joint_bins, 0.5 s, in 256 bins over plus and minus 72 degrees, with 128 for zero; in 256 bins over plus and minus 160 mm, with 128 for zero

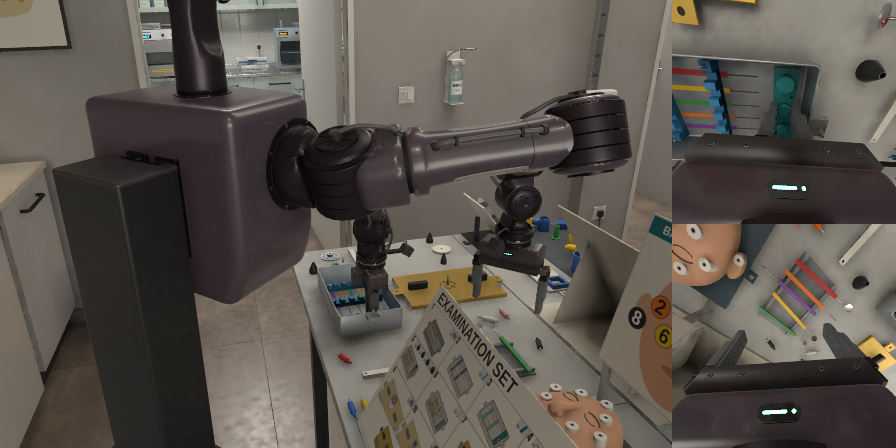R joints 112 62 -129 102 -68 6 128, 458 -352 164, 0 1 -100, 0 100 1, 110. L joints 81 -2 -115 69 -64 0 118, 461 -46 39, -1 -1 -100, -70 -71 1, 19. Torso joints 855. Base. Camera -494 -593 709, 77 52 -38, 55 -84 -3

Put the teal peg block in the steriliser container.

128 128 128 128 128 128 128 255 125 127 127 125 130 127 126 1 128 128 128 128
